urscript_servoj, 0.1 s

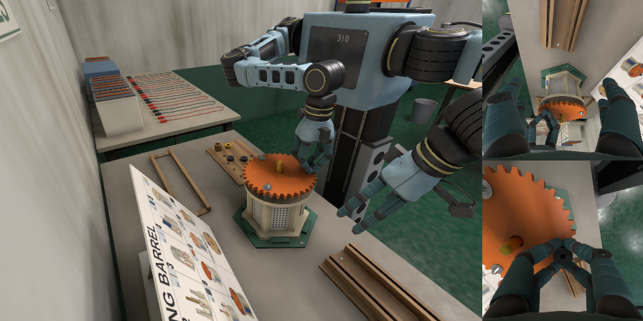R joints 75 -10 -86 93 -105 97 119, 292 145 187, 1 0 -100, -95 30 -1, 0, tips 19 -8 131, 19 8 131, -19 7 130, -19 -7 130. L joints 84 109 -91 130 -71 71 27, 318 331 215, 7 -42 -91, 98 17 0, 112, tips 19 66 131, 19 -66 131, -19 -66 131, -19 66 131. Torso joints 736. Base. Camera 704 511 538, -42 -73 -54, -86 50 -1
servoj([1.3127, -0.1786, -1.5074, 1.6275, -1.8285, 1.6905, 2.0845]) # right
rq_move(255) # right
set_thumb([0.019, -0.008, 0.131]) # right
set_index([0.019, 0.008, 0.131]) # right
set_middle([-0.019, 0.007, 0.130]) # right
set_ring([-0.019, -0.007, 0.130]) # right
servoj([1.4721, 1.8967, -1.5914, 2.2721, -1.2330, 1.2467, 0.4682]) # left
rq_move(0) # left
set_thumb([0.019, 0.066, 0.131]) # left
set_index([0.019, -0.066, 0.131]) # left
set_middle([-0.019, -0.066, 0.131]) # left
set_ring([-0.019, 0.066, 0.131]) # left
set_torso([0.736])
set_base([0.000, 0.000, 0.0000])

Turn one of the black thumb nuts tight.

servoj([1.2668, -0.1776, -1.4784, 1.6334, -1.8757, 1.7277, 2.7114]) # right
rq_move(254) # right
set_thumb([0.019, -0.009, 0.131]) # right
set_middle([-0.019, 0.008, 0.131]) # right
set_ring([-0.019, -0.008, 0.131]) # right
servoj([1.4722, 1.8967, -1.5909, 2.2728, -1.2332, 1.2470, 0.4690]) # left
set_base([0.000, 0.000, 0.0002])
